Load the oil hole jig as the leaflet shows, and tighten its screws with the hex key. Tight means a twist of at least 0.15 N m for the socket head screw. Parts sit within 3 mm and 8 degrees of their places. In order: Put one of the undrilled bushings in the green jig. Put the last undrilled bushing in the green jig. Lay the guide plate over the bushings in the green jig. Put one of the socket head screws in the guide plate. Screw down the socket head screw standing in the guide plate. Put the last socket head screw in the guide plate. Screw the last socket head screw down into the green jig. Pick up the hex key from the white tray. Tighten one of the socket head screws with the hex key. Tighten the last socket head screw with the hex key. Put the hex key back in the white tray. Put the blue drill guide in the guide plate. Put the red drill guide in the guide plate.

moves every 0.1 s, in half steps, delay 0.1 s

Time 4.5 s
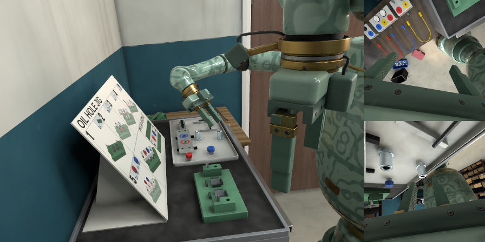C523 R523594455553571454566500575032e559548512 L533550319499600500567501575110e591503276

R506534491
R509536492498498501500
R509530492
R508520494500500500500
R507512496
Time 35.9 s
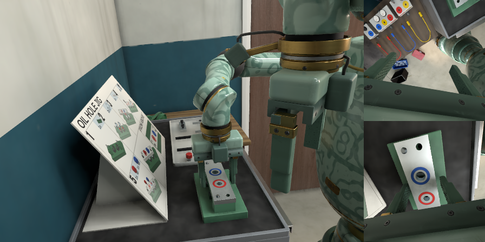C523 R514597375501600500600499508062e534538445 L533550319499600500567501575110e591503276

R501484504
R498476516500494500500
R495470532500490500500
R489468555500484500500
R484472578500476500500
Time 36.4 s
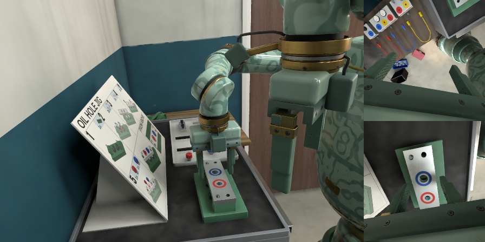C523 R512591384500600500598500517062e534534452 L533550319499600500567501575110e591503276

R482480596500472500500
R479488610500468500500
R479494613502468499500
R479498613502468499500
R479500613502468499500e527504588
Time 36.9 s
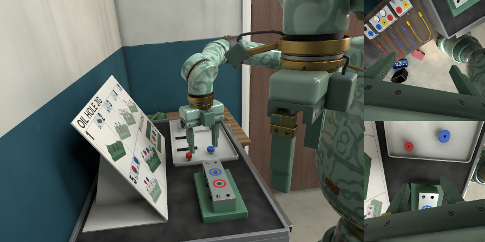C523 R506589410500600500591500542062e538530476 L533550319499600500567501575110e591503276

R479500613502468499500e529506579
R479502613502468499500e533502574
R477502614500466500500e535498568
R479506613500466500500e538500564
R479506613500468500500
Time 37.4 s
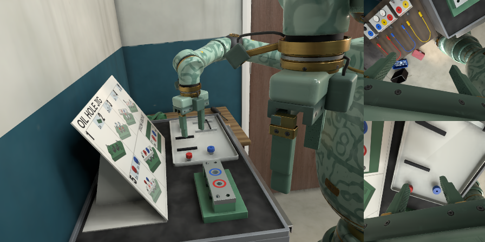C523 R500589440500600500574500568062e547531496 L533549319499600500567501575110e591503276

R479510613502468499500
R477512609502468499500
R478514604500468500500
R482516596500472500500
R487516578503478501500
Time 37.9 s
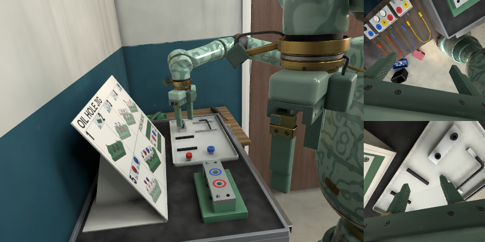C523 R494593468500600499552501586062e556533507 L533550319499600500567501575110e591503276

R490516557503484501500
R493514536501488502500
R496510519500494500500
hold
R500500500
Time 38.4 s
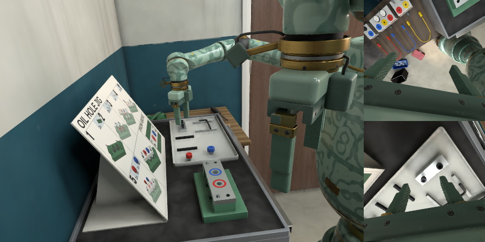C523 R492596477500600500544500590062e557535509 L533550319499600500567501575110e591503276

R500498500
hold
R500498500500500500466
R502504499
R501510497
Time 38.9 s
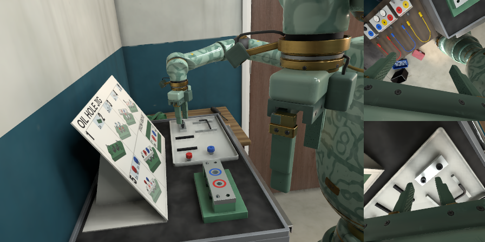C523 R492597477500600500544500590028e557535509 L533550319499600500567501575110e591503276

R499518498
R499520498501500502500
R502516499
R503510501
hold
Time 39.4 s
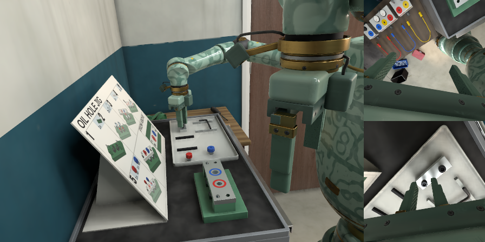C523 R492601477500600501544500590028e557537509 L533550319499600500567501575110e591503276

hold
hold
R500500500500500500479
hold
hold
R502498499
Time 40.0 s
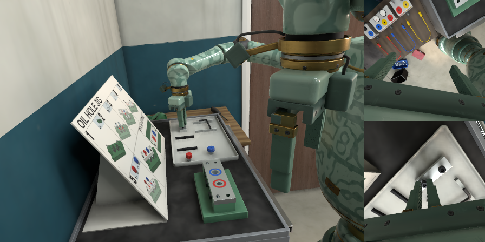C523 R492601477500600500544500590011e557537509 L533550319499600500567501575110e591503276

hold
hold
R500496500
R500490500
R500484500
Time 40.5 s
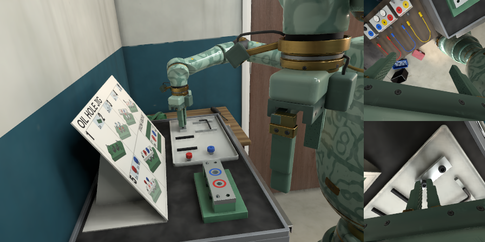C523 R492600477500600500544500590011e557536509 L533550319499600500567501575110e591503276

R502478499
R503472498
R503468493500498500500
R506464477500494500500
R510464457500490500500
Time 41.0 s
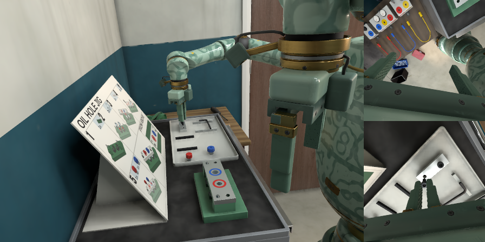C523 R493592473500600500541500591011e557533508 L533550319499600500567501575110e591503276

R515466432499486498500
R517470414499482498500
R522476399500480500500
R523480391498478501500
R525482385498478501500
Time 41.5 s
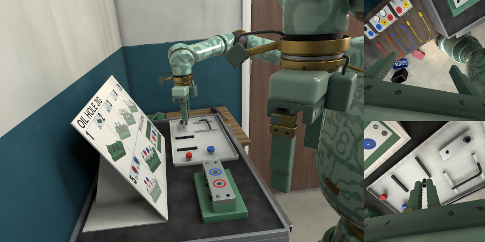C523 R498585448500600500525500597011e552528500 L533550319499600500567501575110e591503276

R523484386499478498500
R524486388499478498500
R524488388498476501500
R524490388498476501500
R524490388500478500500
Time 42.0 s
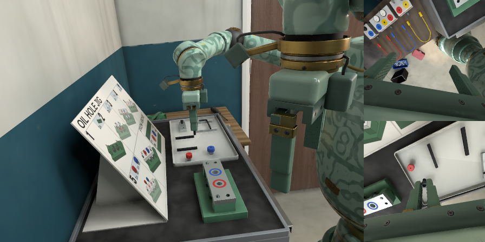C523 R504582421500600500506500600011e543525483 L533550319499600500567501575110e591503276

R525490385500478500500
R523492386498478501500
R525494385497476499500
R524494388497478499500
R524494388500478500500
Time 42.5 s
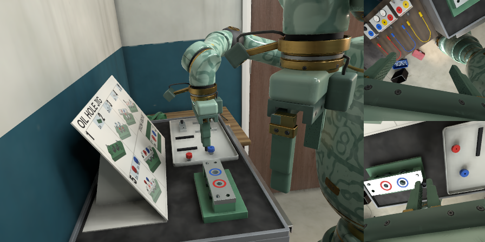C523 R510581391501600500485500599011e537523459 L533550319499600500567501575110e591503276

R522496389500478500500
R522498392498478501500
R520502400498480501500
R516506420498484501500
R512508439498488501500
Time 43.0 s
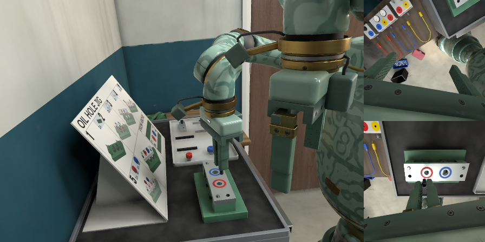C523 R516581364501600500467500594011e539524433 L533550319499600500567501575110e591503276

R508506461
R504504481498496501500
hold
hold
hold
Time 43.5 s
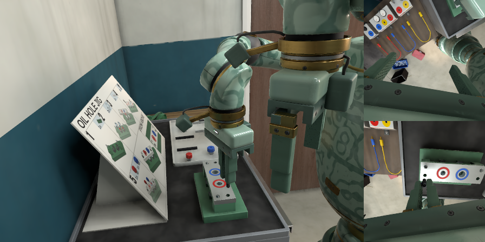C523 R517582359501600499464501593011e541526428 L533550319499600500567501575110e591503276

hold
R501508502501502502500
R501518502
R501522502
R501522502
R501522502
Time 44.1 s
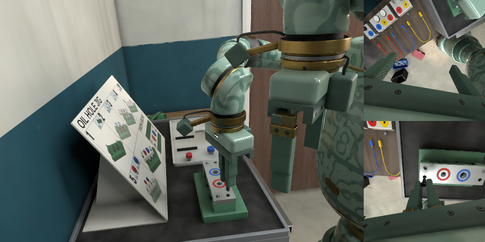C523 R517586359500600500464500593011e540528428 L533550319499600500567501575110e591503276

R501518502
R500516500
R500516500
R500512500
R501508502
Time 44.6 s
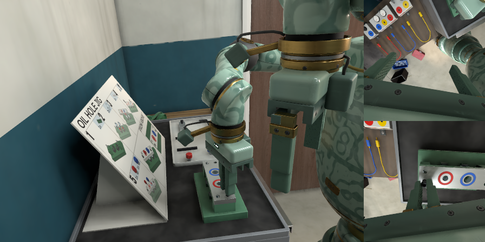C523 R517591359500600500464500593011e539530428 L533550319499600500567501575110e591503276

hold
hold
hold
R503504501500544500500
R503504501500590500500
R503504501500610500500
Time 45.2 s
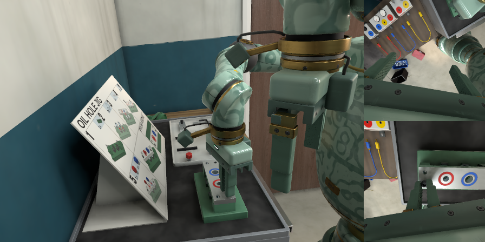C523 R517591359500600500495500600011e539531428 L533550319499600500567501575110e591503276

R501504502500610500500e497514502
R501504502500610500500
R501504502500612500500
R503504501500610500500
R503504501498610501500
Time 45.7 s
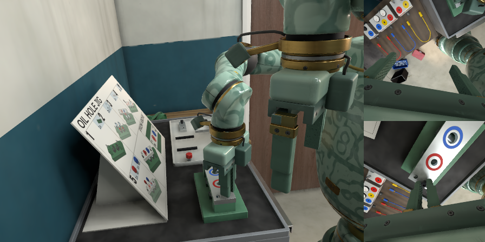C523 R517591359500600500575500566011e539533428 L533550319499600500567501575110e591503276

R503504501498610501500
R503502501500610500500e497518502
R503502501500614500500
R503502501500612500500
R503502501498610501500
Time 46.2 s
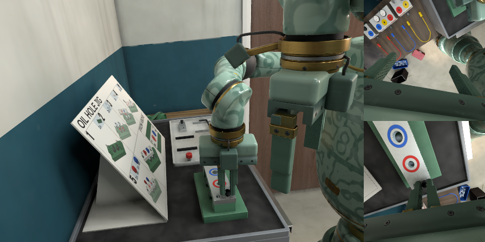C523 R517591359500600500593500463011e538536428 L533550319499600500567501575110e591503276

R503502501498612501500
R503502501500612500500
R503502501499610498500
R503502501498612501500e497524502
R503502501500612500500
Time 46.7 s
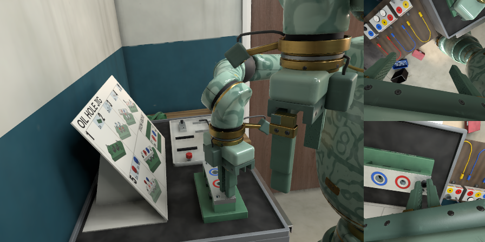C523 R517591359500600500518500402011e537540429 L533550319499600500567501575110e591503276

R503502501499610498500
R503502501497612499500
R503502501498612501500
R503502501500610500500
R503502501500612500500
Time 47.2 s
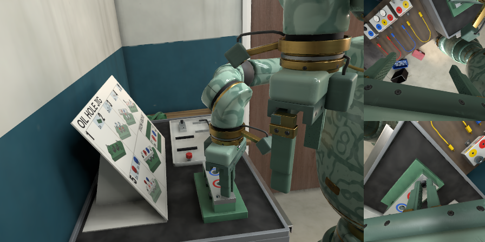C523 R517591359500600500434500425011e537544429 L533550319499600500567501575110e591503276

R503502501498612501500e499526496
R503502501498612501500
R503502501497604499500e499514498
R503502501497568499500
hold
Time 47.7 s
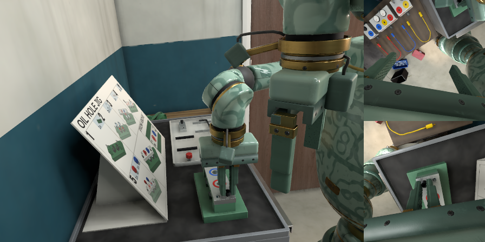C523 R517592359499600499401500513011e537548429 L533550319499600500567501575110e591503276

R503502501500506500500
hold
hold
R503502501502500499510
R503502501502500499508
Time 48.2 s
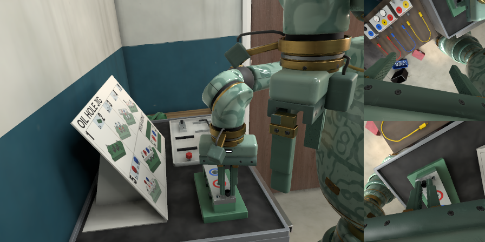C523 R517592359499600499401500516011e537548428 L533550319499600500567501575110e591503276

hold
hold
R500498500500492500500
R500498500500456500500
R502498499500414500500
